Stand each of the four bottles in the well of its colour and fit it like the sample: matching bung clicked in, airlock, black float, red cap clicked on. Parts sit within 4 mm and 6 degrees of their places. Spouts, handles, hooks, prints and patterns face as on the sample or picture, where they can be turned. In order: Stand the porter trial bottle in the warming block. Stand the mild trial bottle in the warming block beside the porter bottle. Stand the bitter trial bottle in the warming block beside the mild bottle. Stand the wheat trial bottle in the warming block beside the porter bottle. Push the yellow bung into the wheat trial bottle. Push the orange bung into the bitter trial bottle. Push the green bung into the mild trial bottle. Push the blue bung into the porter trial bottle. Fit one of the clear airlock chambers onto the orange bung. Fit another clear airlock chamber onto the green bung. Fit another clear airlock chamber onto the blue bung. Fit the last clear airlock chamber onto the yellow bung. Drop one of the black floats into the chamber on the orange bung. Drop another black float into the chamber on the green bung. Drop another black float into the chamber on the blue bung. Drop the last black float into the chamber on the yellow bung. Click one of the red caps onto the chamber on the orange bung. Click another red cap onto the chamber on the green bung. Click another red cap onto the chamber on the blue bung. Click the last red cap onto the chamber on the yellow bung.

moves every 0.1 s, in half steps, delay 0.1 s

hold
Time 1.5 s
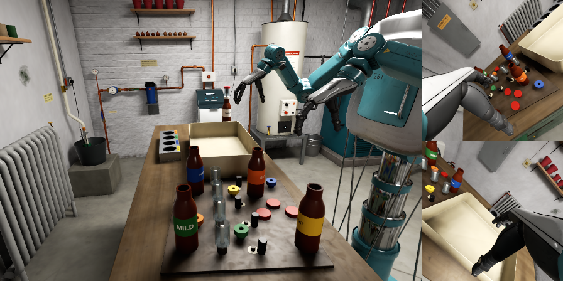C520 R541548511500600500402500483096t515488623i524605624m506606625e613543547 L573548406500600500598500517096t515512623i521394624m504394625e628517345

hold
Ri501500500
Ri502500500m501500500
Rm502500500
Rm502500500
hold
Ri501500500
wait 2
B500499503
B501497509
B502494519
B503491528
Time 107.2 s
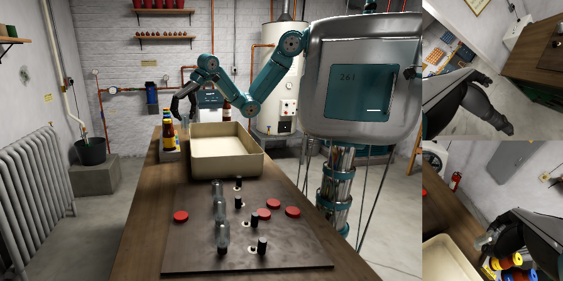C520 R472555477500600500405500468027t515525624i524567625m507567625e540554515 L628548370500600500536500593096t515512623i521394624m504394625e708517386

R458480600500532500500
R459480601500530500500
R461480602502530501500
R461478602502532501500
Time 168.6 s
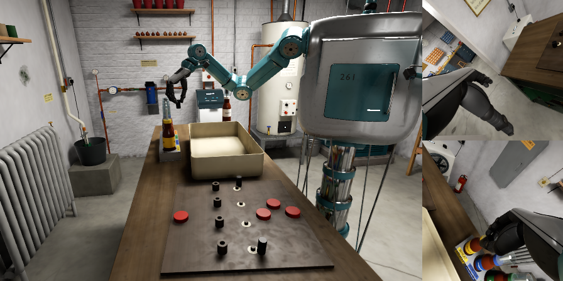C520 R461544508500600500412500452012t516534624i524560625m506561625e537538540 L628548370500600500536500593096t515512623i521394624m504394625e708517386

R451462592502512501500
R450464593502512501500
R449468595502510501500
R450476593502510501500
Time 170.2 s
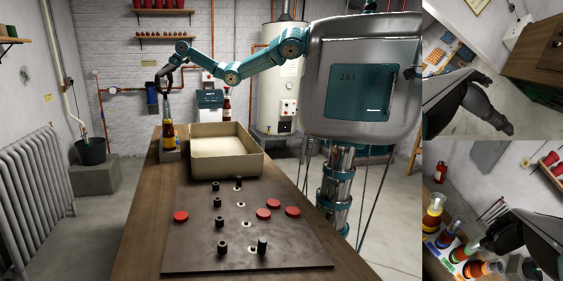C520 R441542546500600500406500466012t516534624i524560625m507561625e526522543 L628548370500600500536500593096t515512623i521394624m504394625e708517386

R504522502491500509500
R504524500
R502518501
R500514500
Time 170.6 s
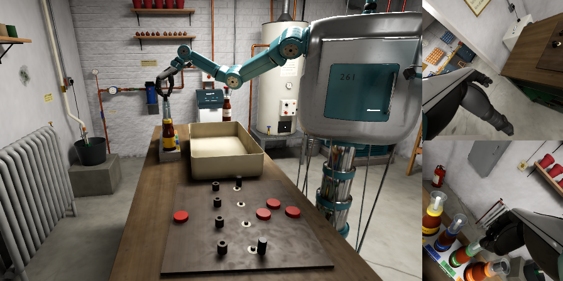C520 R441545546496600496406495466012t516534624i524560625m507561625e528525543 L628548371500600500536500593096t515512623i521394624m504394625e708517386

R500512500
R500512500
R502510501
hold
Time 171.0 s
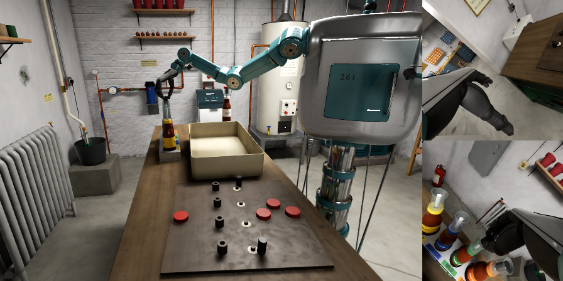C520 R441548546496600496406495466012t516534624i524560625m507561625e529526543 L628548370500600500536500593096t515512623i521394624m504394625e708517386

R500502500
hold
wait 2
R500500500t500505498i500498499m500497499
R500502500t501500500i500499500m500499500
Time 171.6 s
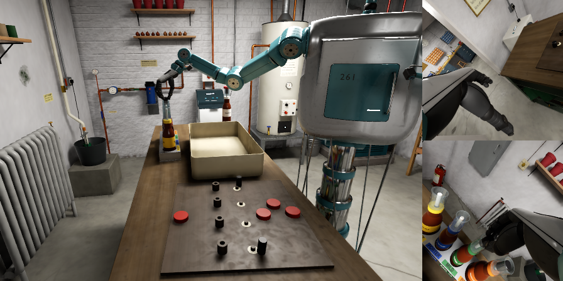C520 R441548546496600496406495466012t516534624i524560625m507561625e529527543 L628548370500600500536500593096t515512623i521394624m504394625e708517386

Rt500499500i500501500m500501500
Rt500499500i500502500m500502500
R500498500t500498500i500503500m500503500
R500492500t500498500i500503500m500503500
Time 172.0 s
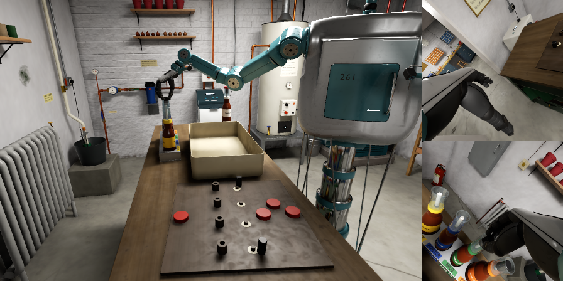C520 R441549546496600496406495466015t516531624i524561625m507563625e529527543 L628548370500600500536500593096t515512623i521394624m504394625e708517386

R502474496t499493500i500506500m500506500
R505456491i500506500
R516442470
R530442448
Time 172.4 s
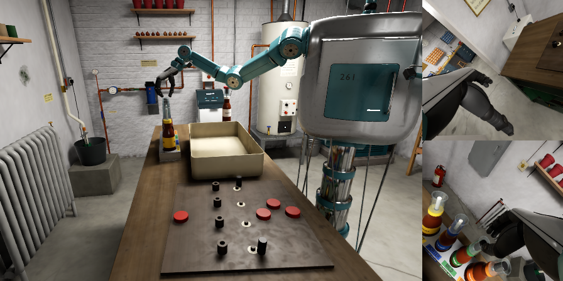C520 R442544546496600496406495466027t516526624i524567625m507568625e528525543 L628548371500600500536500593096t515512623i521394624m504394625e708517386

R544466426
R552496412
R556520408499500497500
R555534407
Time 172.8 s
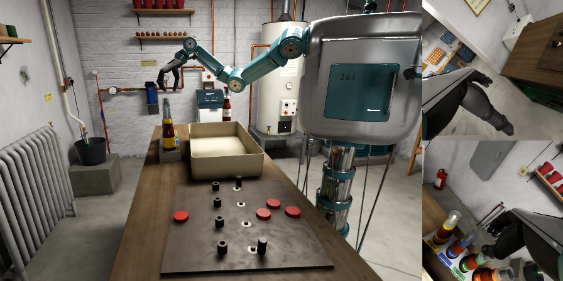C520 R450536532496600497406495466030t515524624i524569625m507569625e532530543 L628548370500600500536500593096t515512623i521394624m504394625e708517386

R554542409
R554544409501498498500
R554544409
R553542410499500497500
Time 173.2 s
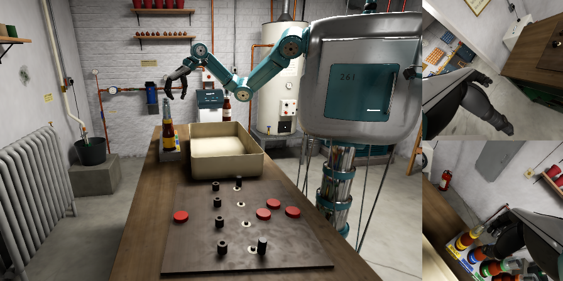C520 R462544513497600497406496466030t515524624i524569625m507569625e540541539 L628548370500600500536500593096t515512623i521394624m504394625e708517386

R553542410499500497500
R553542410
R555542411e526524482
R555542411501500498500
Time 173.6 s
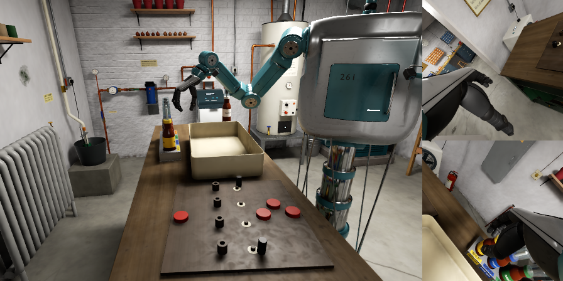C520 R473553494498600498406497466030t515524624i524569625m507569625e546548535 L628548370500600500536500593096t515512623i521394624m504394625e708517386

R555542414
R557542415
R560542414
R562542415499500497500
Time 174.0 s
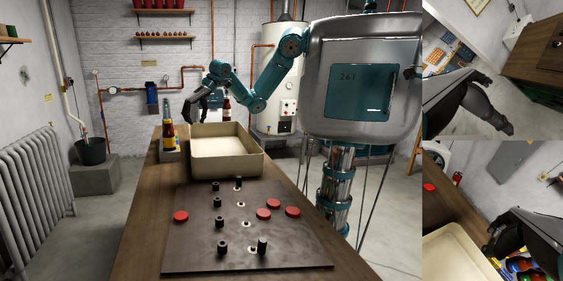C520 R485562476498600499406498466030t515524624i524569625m507569625e550553530 L628548370500600500536500593096t515512623i521394624m504394625e708517386

R562542418
R564542419501498498500
R568542423
R572542425501500498500
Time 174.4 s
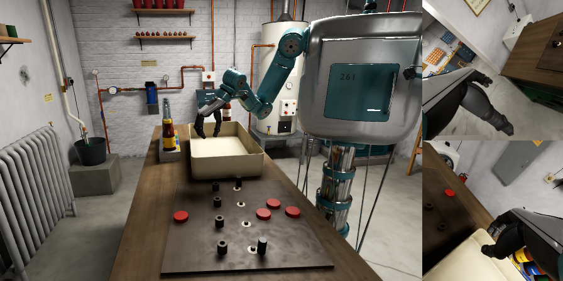C520 R499571458499600499406499466030t515524624i524569625m507569625e555558522 L628548370500600500536500593096t515512623i521394624m504394625e708517386

R578544431
R577546437
R571554445e535512480
R561560453e511504497
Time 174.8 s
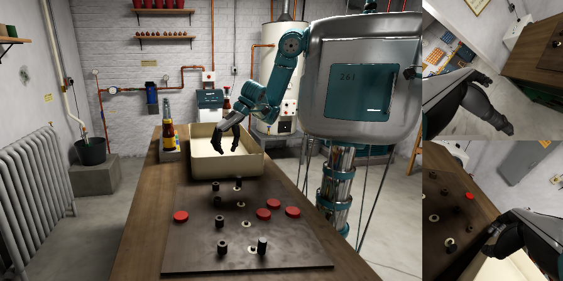C520 R515580444499600500406499466030t515524624i524569625m507569625e563563514 L628548370500600500536500593096t515512623i521394624m504394625e708517386

R537558472e502498508
R515548490e503498511
R503528499e505498507
R500512500
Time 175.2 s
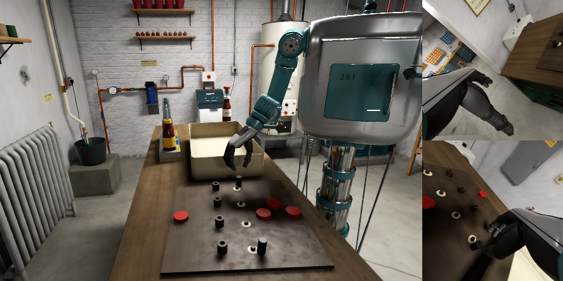C520 R523592437500600500406500466030t515524624i524569625m507569625e565563514 L628548370500600500536500593096t515512623i521394624m504394625e708517386

R500502500
R499500502501500498500
hold
hold
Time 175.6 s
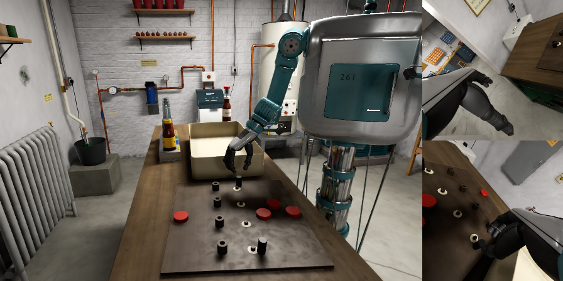C520 R523593437500600500406500466030t515524624i524569625m507569625e566563514 L628548370500600500536500593096t515512623i521394624m504394625e708517386

R500500500
R500510500t500501500
R502528501t500505499i500498500m500498499
R502540501t500502500m500498500
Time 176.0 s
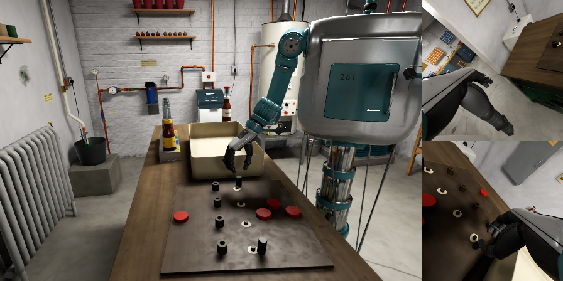C520 R523594437500600500406500466030t515524624i524569625m507569625e566563514 L628548370500600500536500593096t515512623i521394624m504394625e708517386

R500540500t500502500i499500500m500499500
R500530500t500505499i499498499m500498499
Rt499500500i500499500m500499500
R500504500t500503500i500498500m500498500
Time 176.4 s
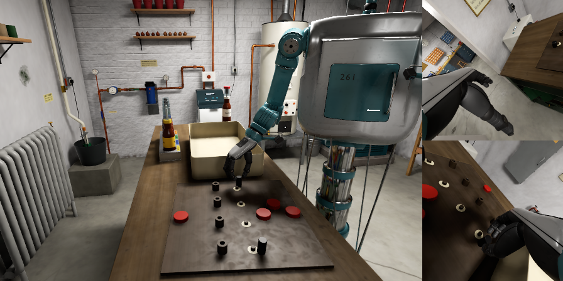C520 R523601438500600500406500466024t515528624i523568625m507568625e568563516 L628548370500600500536500593096t515512623i521394624m504394625e708517386

Rt500506499i500497500m499497500
R500500500t500502500i500497500m500497500
Rt500502501i500497501m500496501
Rt500496501i500497501m500496501
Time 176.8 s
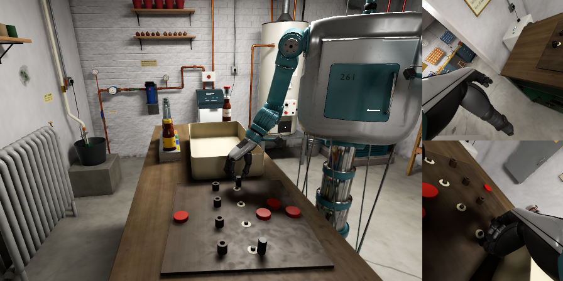C520 R523602438500600500406500466017t515532623i523565625m506564625e568563516 L628548370500600500536500593096t515512623i521394624m504394625e708517386

Ri500495500m500495500
Ri500493500m500494500
Ri500494500m500494500
Ri500499500m500495500
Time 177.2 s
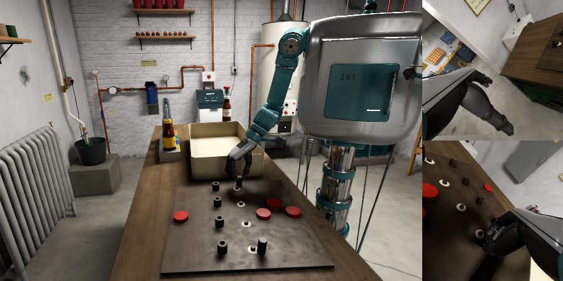C520 R523602438500600500406500466016t515528625i524560626m506559626e568563516 L628548370500600500536500593096t515512623i521394624m504394625e708517386

Rt500504499i500498499m500499499
Rt501509498i500496498m500499498
Rt501512497i499494498m500497498
R500492500
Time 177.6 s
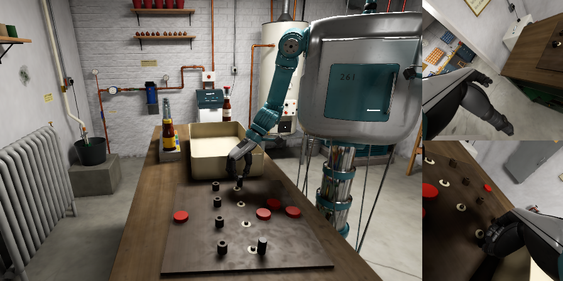C520 R523602438500600500406500466014t515528624i524558626m507557625e568563516 L628548370500600500536500593096t515512623i521394624m504394625e708517386

R500476500
R497452501m499495498
R494428503i499494498
R481412510500502500500e469498486
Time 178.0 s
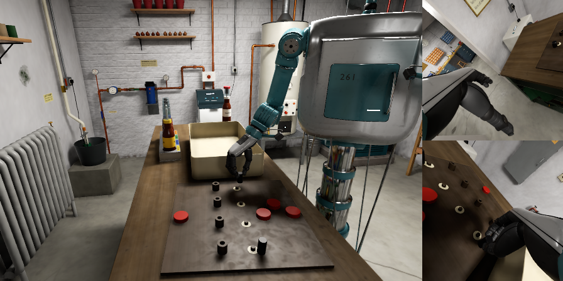C520 R523597438500600500406500466012t515530624i524558626m507557625e567563515 L628548370500600500536500593096t515512623i521394624m504394625e708517386

R466404520500504500500t501510498e456494485
R446410532
R427426543500504500500
R417440553502504501500
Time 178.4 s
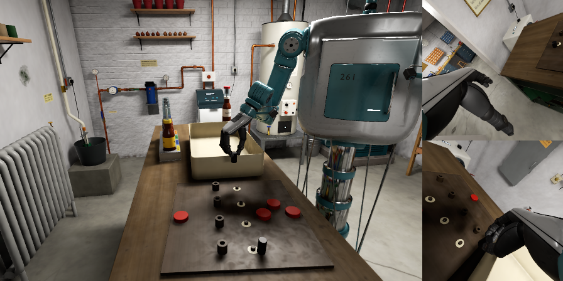C520 R516578442500600500405500468012t515530624i524557625m506556625e559562513 L628548370500600500536500593096t515512623i521394624m504394625e708517386

R419450563502504501500
R421454571500504500500
R424456577500506500500
R428456579502506501500
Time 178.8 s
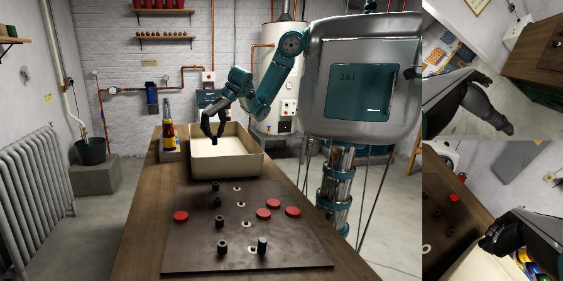C520 R499566454500600500405500470012t515530624i524557625m506556625e550558516 L628548370500600500536500593096t515512623i521394624m504394625e708517386

R431456581502506501500
R434456585
R436456586500504500500
R436454586500506500500
